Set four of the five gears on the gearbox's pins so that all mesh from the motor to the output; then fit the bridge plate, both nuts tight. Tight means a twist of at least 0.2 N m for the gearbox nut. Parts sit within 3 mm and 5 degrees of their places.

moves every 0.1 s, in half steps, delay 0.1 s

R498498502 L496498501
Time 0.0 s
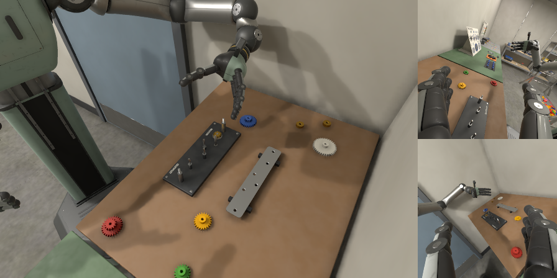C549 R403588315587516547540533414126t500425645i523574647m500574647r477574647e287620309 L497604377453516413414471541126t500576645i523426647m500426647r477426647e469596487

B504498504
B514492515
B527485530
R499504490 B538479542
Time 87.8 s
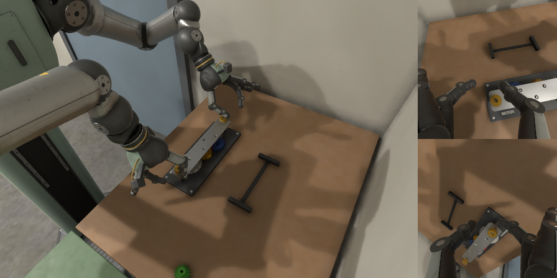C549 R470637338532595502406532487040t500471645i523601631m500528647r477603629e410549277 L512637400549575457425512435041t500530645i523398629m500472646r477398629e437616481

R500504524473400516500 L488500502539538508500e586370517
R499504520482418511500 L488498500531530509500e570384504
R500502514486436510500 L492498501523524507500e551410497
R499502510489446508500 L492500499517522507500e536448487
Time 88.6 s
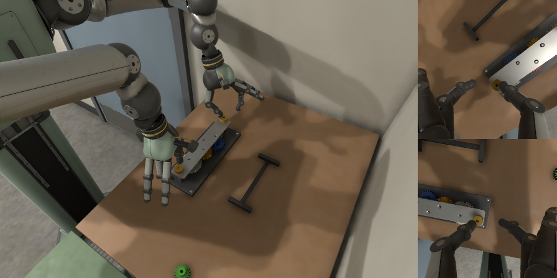C549 R471639346512599501470505405040t500471645i523601631m500528647r477603629e416540293 L509638401527594477405522479041t500530645i523398629m500472647r477398629e462580483

R499502510497464506500 L494500499512516504500e520474485
R499504510497464506500 L494500499512516504500e521472483
R499504510497464506500 L494500499511516506500e521470483
R499504510497464506500 L494500499511516506500e524468477
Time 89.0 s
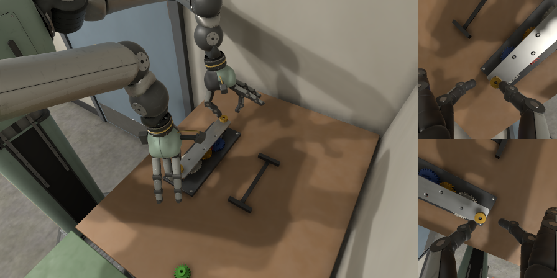C549 R471641348507600501498501400040t500471645i523601631m500528647r477603629e418541297 L508639401521596482402520492041t500530645i523398629m500472646r477398629e466573480

R499506510497464506500 L494500499511518508500e524468477
R499508510497464506500 L494500501511518508500e522470477
R498508512499464506500e503500519 L494502501513518508500e520472475
R499506510499468504500e502504512 L492504501515522510500e525466467
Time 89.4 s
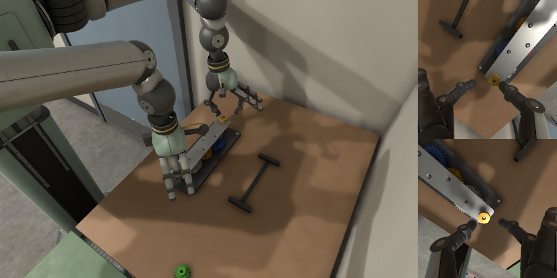C549 R471642350503600500525500403040t500471645i523601631m500528647r477603629e419540303 L507640401513598488401514506041t500530645i523398629m500472646r477398629e470566476

R497504506499478504500e505504521 L492508501518530515500e531460454
R497500504500488502500 L492510501518532515500e530458450
L496506501513522510500e521476465
R496498499500500500500 L496500501
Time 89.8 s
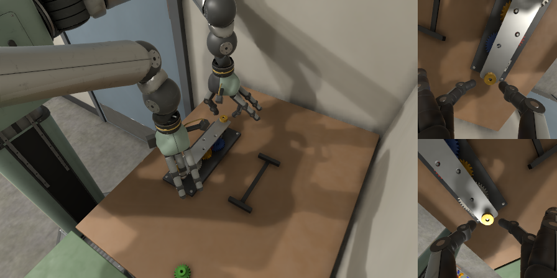C549 R471643352500600500542500409040t500471645i523601631m500528647r477603629e420540306 L506642401502600498404503527041t500530645i523398629m500472646r477398629e476558467

hold
hold
R498498500
hold
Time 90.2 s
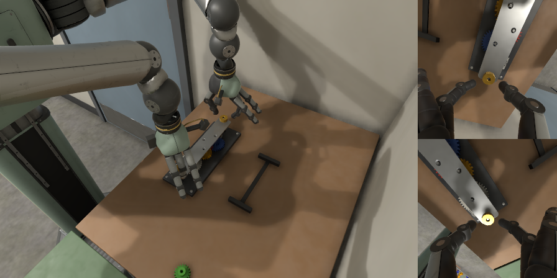C549 R471643352500600500542500409040t500471645i523601631m500528647r477603629e420540307 L506643402500600500405500531041t500530645i523398629m500472646r477398629e477557466

hold
hold
L496498499
L496498497
L496498497
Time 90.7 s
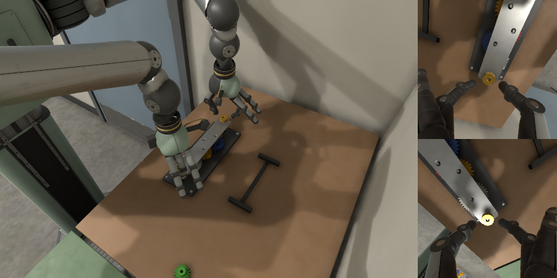C549 R471643352500600500542500409040t500471645i523601631m500528647r477603629e420540307 L505643402500600500405500531041t500530645i523398629m500472646r477398629e477557466

hold
hold
R498504500500482500500t500502500m500497500 L496504499500486500500t500498500m500503500e501490496
R498508498500464500500m500497499 L494508497500472500500t500499500m500501500
R498510498500456500500t500506499i500499500m500490498r500497503 L497508495500468498500t500495499i500502501m500507498r500502502e503486492
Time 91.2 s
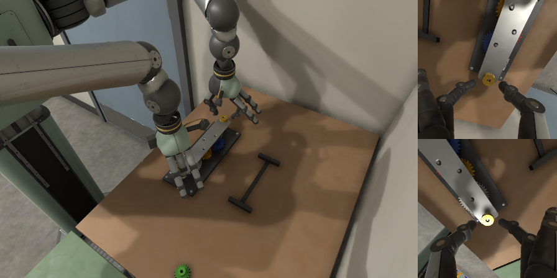C549 R471644352499600500547501412039t500471645i523601631m500528647r477603629e420540307 L505644401500600500404500527040t500530645i523398629m500472646r477398629e477556465

R498510498500456500500t500502500i500501499m500498500r500500501 L496510497500466498500t500499500i500499500m500501500r500499500e503484490
R496512499500458498500t500503499m500495499r500499501 L496510497500466500500e503492494
R496510499500460498500t500500501i500503498m500502501r500501499 L496510499500468500500t500495499i500500501m500507499r500502501
R496504499498474500500i500504496 L498504500500482500500t500500501i500499499m500500501r500501500
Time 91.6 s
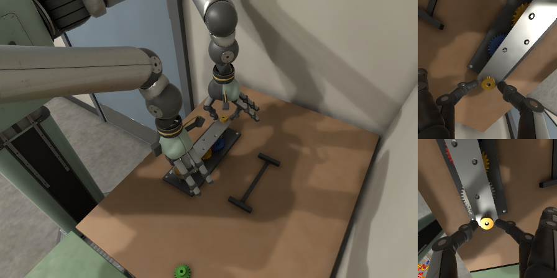C549 R472647352500600500573501432030t500474644i523599632m500522646r477602630e420539309 L505646401500600500400500502035t500528644i523398630m500475646r477397629e477554464

Ri500503497 Lt500499500m500502500r500499499
Ri500502498 Lt500500501m500497501r500498498
Rm500501500
Lm500499500r500496496
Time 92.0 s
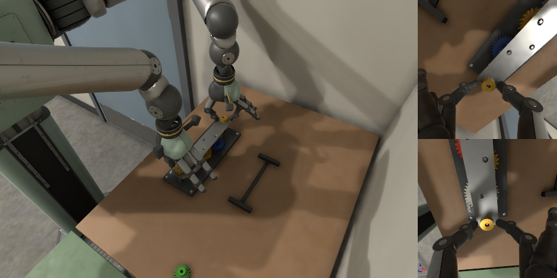C549 R472648352500600499581500441032t500474645i523602629m500523646r477601631e420538310 L505647401500600500400500494032t500526645i523398629m500477646r477401633e478554464

Lr500497498
hold
Lr500496496
R496498499 Lr500497497
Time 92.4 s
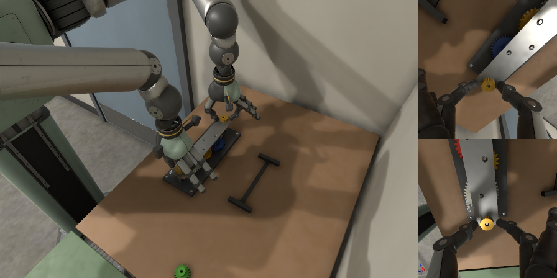C549 R472648352500600500580500440032t500474645i523603629m500524646r477601631e420538310 L505647401500600500400500494032t500526645i523397629m500476646r477401632e478554464

hold
hold
Rt500503499m500499500 Lt500498500m500501500
R498498500502502500500t500506499m500495500 L496498499500502500500t500495500m500505500
R498498500502506500500t500506500 L496498499500504500500t500495500
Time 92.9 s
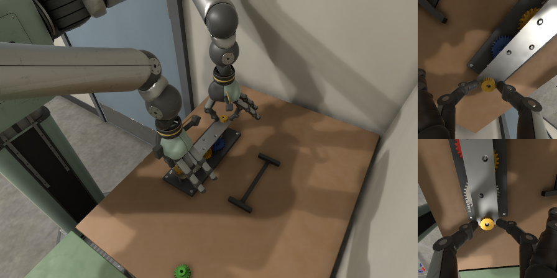C549 R471648352500600500580500440032t500474645i523603629m500524646r477601631e420538310 L505647401500600500400500494032t500526645i523397629m500476646r477398629e478554464

R496498499500508500500m500495500 L496498499500508498500t500495500
R496498499498514498500t500502500m500499500 L498498500500516498500t500499500m500501500
R496500497500530498500t500504499i500498502m500493498r500501499 L498498500500530500500t500496498i500502502m500505498r500501501
R496500497500564500500t500508497i500494505m500486495r500498502 L498498500500564502500t500491496i500504503m500513495r500505504
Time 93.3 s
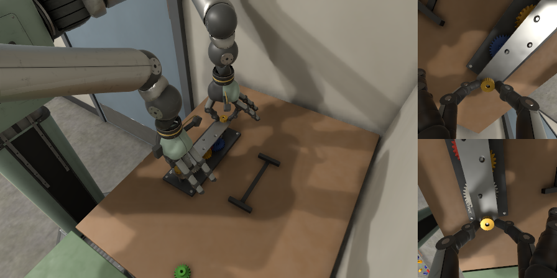C549 R471647352500600500576500435024t500479645i523603629m500520647r477601631e420539309 L505647401500600500400500501024t500522645i523397629m500480647r477398629e478554464

R498498500500598500500t500512495m500481492r500494505 L498498498500598502500t500487495i500506505m500518493r500506505
R498498500500612500500i500494505m500483493r500492506 L498498498500612500500i500506505r500506505e503494492
R496498499502616500500t500513495i500494505m500482493r500492506 L498498498500618500500t500487496i500506505r500506505
R496498499500616498500i500494505r500494505 L498498500500618500500i500506505r500507505
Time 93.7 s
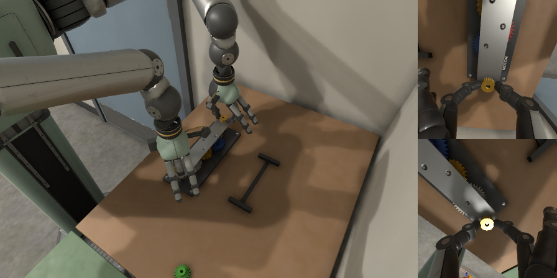C549 R471648352499600500522500402020t500480645i523597634m500518646r477596635e421544306 L505647400500600500420500561020t500521644i523402633m500483645r477403634e478554464

R496498499500614500500i500493505r500493504 L498498500500616500500i500507505r500507505e501490494
R496498497500616500500i500494504e503522496 L498496500500618500500i500507504r500507504
R496498497500616500500i500497502r500498501e502512500 L498496500502618500500i500507504r500507504
R496498497500616500500i500496502e501502504 L498498500502616502500i500507504m500516494r500507504
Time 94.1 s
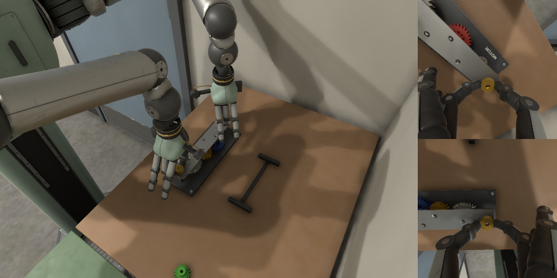C549 R471648352500600500440500420020t500480645i523590639m500517646r477586642e422551303 L505647400500600500497500600020t500521645i523410639m500483645r477410639e477552464

R496498497500616500500e501498506 L498498500500616502500t500488496i500507504r500507504
R496498497500616500500e501502504 L498498500500618500500i500507504r500507504
R496498497500616500500i500495502r500505497e501502504 L498498500500618500500i500507503m500517493
R496498497500614500500e501498506 L498498500502616500500
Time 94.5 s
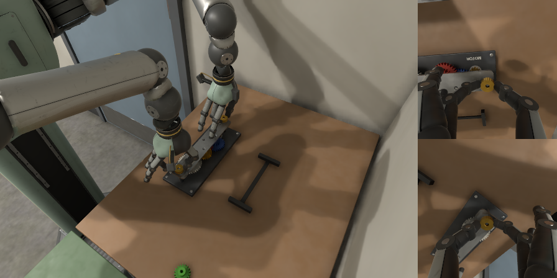C549 R471648352500600500400500495020t500480645i523586641m500517646r477584643e422551303 L504647401500600500575500566020t500520644i523418643m500482646r477418643e477550463

R496498497500616500500i500495503e501498506 L498498500502618500500
R496498499500618500500i500495502e501498506 L498498500500620502500
R496498499500616500500e501502504 L498498500500618502500
R496498499500616500500e501504504 L498498500500616500500
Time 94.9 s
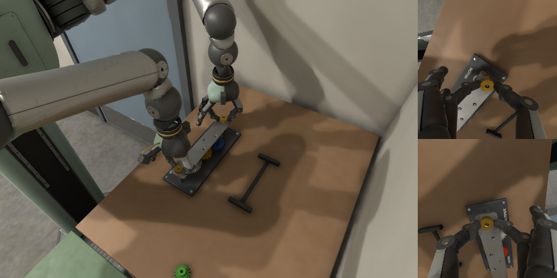C549 R471648352500600500432500573020t500480645i523581644m500517646r477588640e422551303 L505647401500600500599500484020t500519644i523423645m500482646r477421645e478549463

R496498499500614500500e500498502 L498498502500616500500
R496498499500616500500e501504504 L498498502500618500500
R496498499500614500500e501502504 L498498502500616500500
R496498499500616500500e501498506 L498498502502618500500
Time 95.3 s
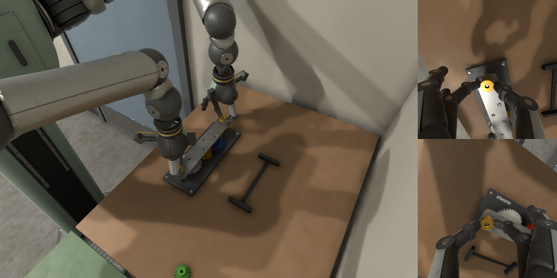C549 R472648352500600500512500599020t500480644i523577645m500518646r477589640e422551304 L505647401500600500551500414020t500519644i523423645m500482646r477421645e477547462

R496498499500614500500e502502502 L498498500502616502500e502506498
R496498499500616500500e500504500 L500498500500618502500
R496498499502616500500e500506498 L500498502500618502500
R496498499500614500500e500502500 L500498500500616500500
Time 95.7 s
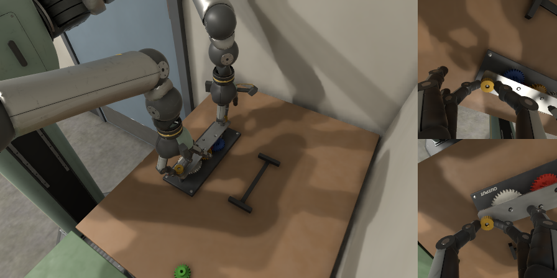C549 R472648352500600500584500554020t500480644i523577645m500518646r477589640e422552304 L505647400499600500465500406020t500520645i523423645m500482646r477421645e477547462

R496498499500606500500 L500498500500608500500
R496498499500568500500 L500498500500568500500
R496498499500526500500 L500498500500524500500
hold
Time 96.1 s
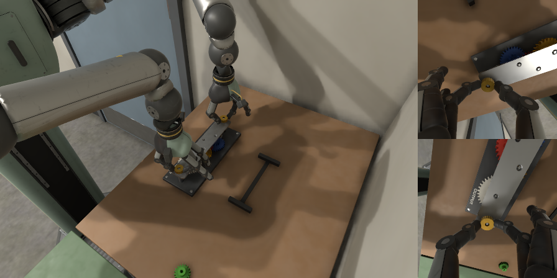C549 R471648352499600500599501486020t500480644i523577645m500518646r477589640e422554303 L505647400500600500412500453020t500521645i523423645m500483645r477421645e477546462

L498498502500500498500
hold
L500498500
Rt500509497m500486495 Lt500491497m500512496
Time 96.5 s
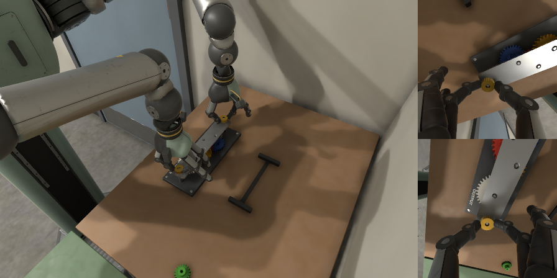C549 R471648352499600500599500484020t500480644i523577645m500518646r477589640e422554303 L505647400500600500410500455020t500521645i523423645m500483645r477421645e477546462

R498498502500496500500t500503499m500495499 L498498500500494500500t500497499m500504499
R498498502500490500500t500499500m500501500 L498498500500488500500t500501500m500499500
R498498500500476498500e499488504 L498496500500474500500
R498496500500456498500t500499500m500501500 L498496500500456498500m500499500
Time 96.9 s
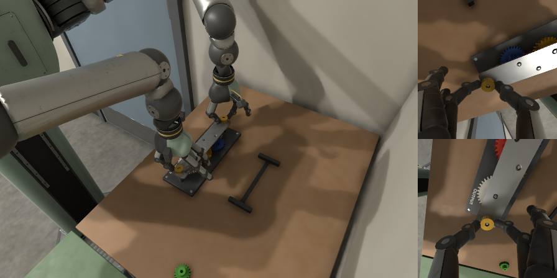C549 R471648352500600500599500490023t500479645i523577645m500519646r477589640e422554303 L505647401500600500414500450023t500522645i523423645m500482646r477421645e477546462

R496494499500428500500t500499500 L498496502500426498500t500501500m500499500
R496494499500404500500t500497500i500502499m500503500r500501499 L496494501500400498500t500502500i500498499m500497500r500498499
R496496499500394500500m500504500e498466516 L496494499500392498500t500503500
R496498499500392500500m500503500 L496498499500390500500
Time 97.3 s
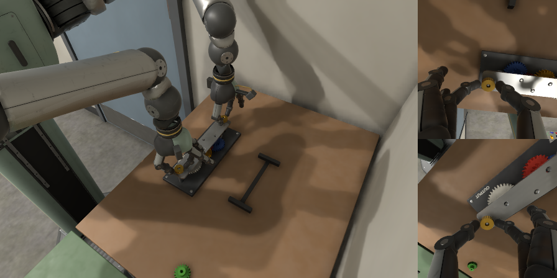C549 R471647352500600500588500547026t500477645i523578645m500521646r477588641e422549304 L505647401500600500457500409027t500524645i523422644m500480646r477421645e477547463

R496498499500390500500i500510495r500505496 L496498499498386498500i500491496m500498500r500491495
R496498501498392500500i500516491m500501500r500512491 L496498499500388498500i500487493r500486492e502504498
R496498499498392500500r500511492 L496498499500388498500i500483490m500498501r500483489
R496498497500390500500i500512492r500510493e498484514 L496498497500386498500i500485490
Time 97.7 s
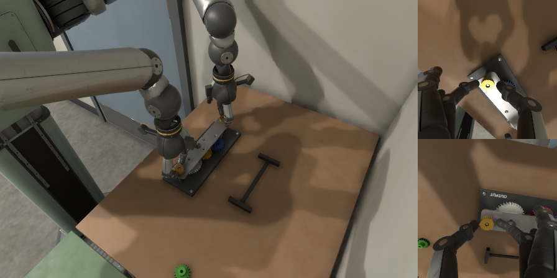C549 R471647352500600500525500597031t500475645i523589639m500523647r477590639e421542307 L505647401500600500540500408031t500526645i523413640m500478646r477410639e477549463

R496498499500390500500t500499500i500509493r500512490e499498504 L496498499500386498500i500489492r500493494
R496498499500390500500i500508494r500509492e502504502 L496496497498386498500i500493494r500494495
R496498499500390500500e502504502 L496498497498388498500r500495496
R496498499500390500500e501502504 L496500499500388500500
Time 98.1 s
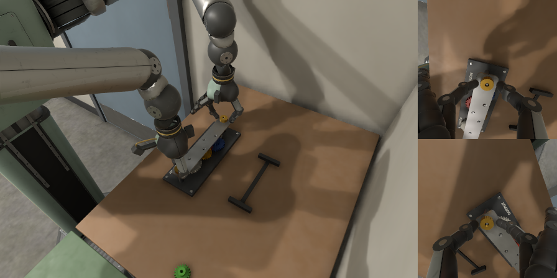C549 R471647352500600500445500584032t500474645i523601631m500524647r477599632e420539308 L505646400500600500595500470032t500526645i523399631m500476647r477400631e477551463

R496498499500392500500i500501499r500502498e501504504 L498498500500388500500
R496498499498392500500e502506502 L498496498500388498500
R496498499498390500500r500502498 L496498497500386498500i500499500
R498498498500390500500e501498506 L496498497498386498500e500502498
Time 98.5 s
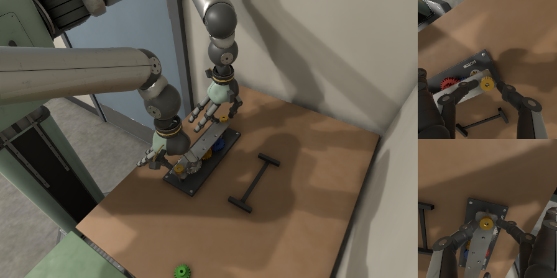C549 R471647352500600500402500518032t500474645i523601630m500524647r477597634e420539308 L505646400500600500586500551032t500526645i523398629m500476647r477398629e478552463

R498498498500390500500i500502498r500502498e502506500 L498498502498386498500
R498498498500392500500e502504502 L498496500500390498500
R498498500500390500500e501500506 L498498498500388500500
R498500500500392500500r500504496e502504502 L498498498500388500500
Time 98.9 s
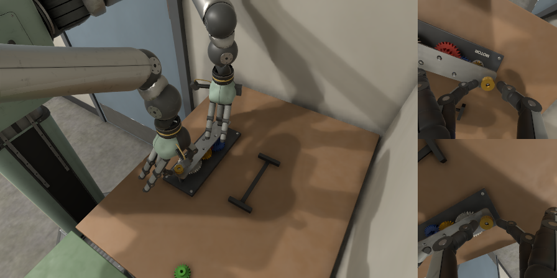C549 R471647352499600500421499439032t500474645i523601631m500524647r477595635e420539309 L505647400500600500517500599032t500526645i523397629m500476647r477398629e478553464

R496500497500392498500e502506500 L498498500500388498500
R496498497500390498500e500502500 L498498500500388498500e502500498
R498498500500390500500e501502504 L498498502498388498500e498494498
R498498500500392500500e503504507 L498496500498388498500
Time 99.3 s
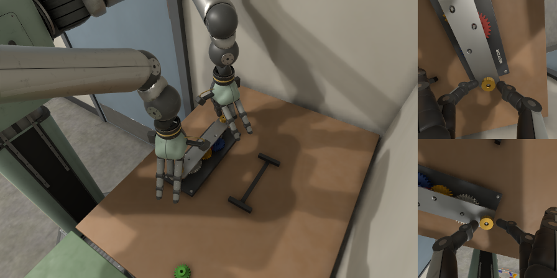C549 R471647352500600500491500400032t500474645i523601631m500524647r477595636e420539308 L505647400500600500438500578032t500526645i523397629m500476647r477398629e478553463

R498500500500390500500e501498508 L498500502500388498500
R498502500498396500500 L498502502500392498500
R498502500498428500500 L496502499500426500500
R496500499500460500500 L496500499500460500500
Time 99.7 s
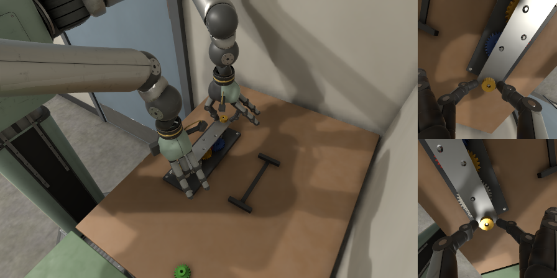C549 R471648352500600499563500423032t500474645i523601631m500524647r477595636e420537311 L505647401500600500400500510032t500526645i523397629m500476647r477398629e478554464

R496498499502484500500 L498498500500484498500
hold
L496498499500500500500
L496498499
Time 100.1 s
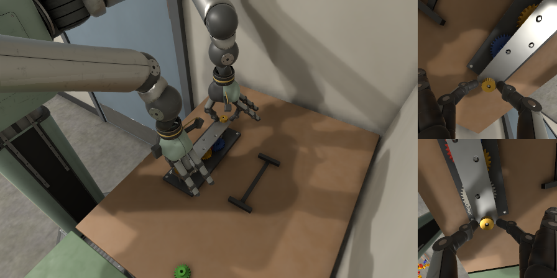C549 R471648352499600500572501431032t500474645i523601631m500524647r477595636e419535311 L505647401500600500400500498032t500526645i523397629m500476647r477398629e478554464

Rt500502500i500502498m500498500r500507494 Lt500498500m500502500
Rt500505500m500495500 Lt500494500m500506500
R498498500500502498500r500507494 L496498499500502500500
R498498498500504498500t500505500i500502498m500495500 L496498499500504500500t500494500m500506500
R496498497500508500500t500502500m500499500 L496498499500508500500t500498499m500503499
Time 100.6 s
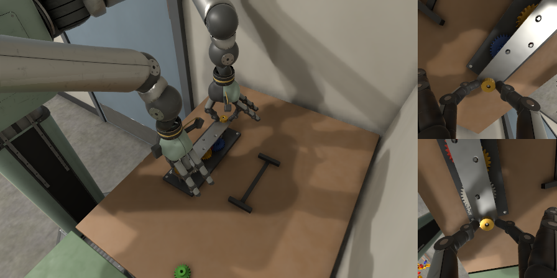C549 R472648352500600500571500430025t500477645i523601631m500520647r477599633e419536311 L505647401500600500400500499025t500523645i523397629m500480647r477398629e478554464

R496498497500516500500t500504499i500501499m500493498r500502498 L498498500500516500500t500494497i500503502m500509496r500502501
R498500498500528500500t500509497i500498501m500486495r500498501 L498498500500530500500t500490496i500506505m500516493r500505504
R498498498500562500500t500513495i500495504m500481492r500495504 L498498500500564500500t500488495i500506505m500518492r500506505e500490498
R496498499500596500500i500494505m500483493r500493505 L498496500500598500500t500487496i500506505m500518493r500506505
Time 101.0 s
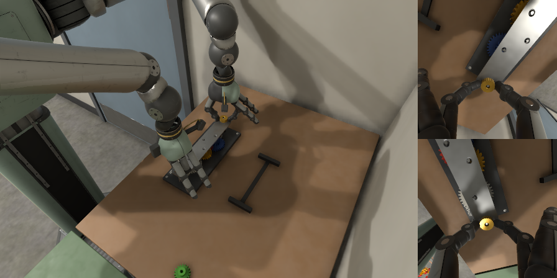C549 R471648352500600500562500422022t500478645i523599632m500517646r477599632e420537310 L505648401500600500401500512021t500521645i523400631m500482646r477400631e478554464

R496498499500610498500t500514495i500495504m500483493r500495504 L496496499500612500500i500506505r500506505
R498498500500610498500i500496502r500497502 L496496499500616502500i500507505r500506505
R498498498500612500500i500497502r500499501 L498496500500618502500i500507505r500507505e503492492
R498496498500612500500 L498496500500618500500i500507504r500506504
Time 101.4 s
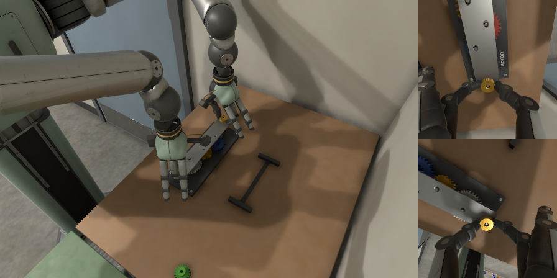C549 R471648352500600500490500400020t500479645i523591639m500517646r477590639e421543306 L505648401500600500439500579020t500520645i523407637m500482646r477406637e477553464

R498498498500612500500i500495503r500498501 L496496499500616500500i500507504r500503502
R498498498500612500500 L496496499502616500500r500503502e501490496
R498496498500614498500i500497502e501514496 L498496500502616500500i500506503r500503502
R496496497500612498500i500497501r500497501e500496502 L498496500500614502500
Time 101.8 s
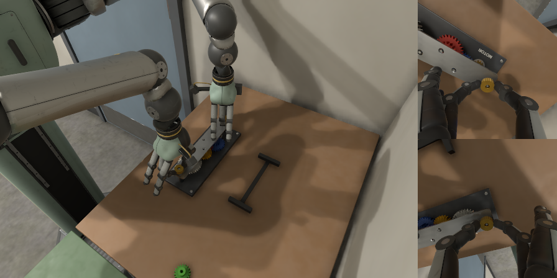C549 R471648352499600500419500442020t500479645i523586641m500517646r477588641e422551303 L504648401500600500523500597020t500520645i523415642m500482646r477411640e478551463

R496498497500612500500i500498501r500496502e501498506 L496496499500616502500i500505502r500501500
R498496498500610500500e501498506 L496496499500616500500
R498496498500612500500i500497501r500495503e501498506 L498496500500618500500i500503501
R496496497500610500500e501504504 L498496500500616500500i500502501r500503502
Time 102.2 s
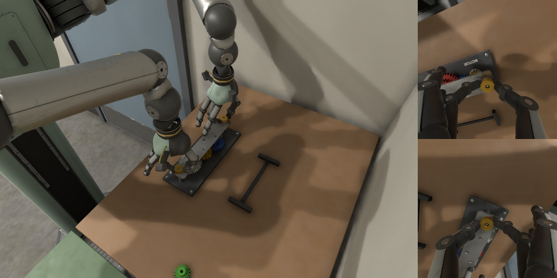C549 R471648352500600500402500522020t500479645i523584643m500517646r477584642e422551303 L504648401500600500589501545020t500520645i523420644m500482646r477414642e477549463

R496496497500612500500e501504504 L498496502502616500500r500505503
R496498497500610498500i500496502m500482493r500499500e501496506 L496496501502614500500
R496496497500612498500e501496506 L496496501500616500500m500519492r500501501
R496496497500614500500e501498506 L498496502500618500500
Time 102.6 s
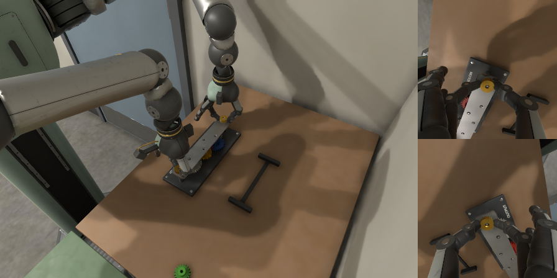C549 R471648352500600500451500587020t500480645i523580644m500518646r477580645e422551303 L504648401500600500592500461020t500520645i523422645m500482646r477418644e477548462

R496496497502614500500r500498501e501502504 L498496502500618500500
R496496497500610500500e501500504 L498496500500616502500r500497498e502510498
R496496497500610500500e501502504 L498496500502614502500r500496497
R496496499500612500500e500502500 L498496502500616500500
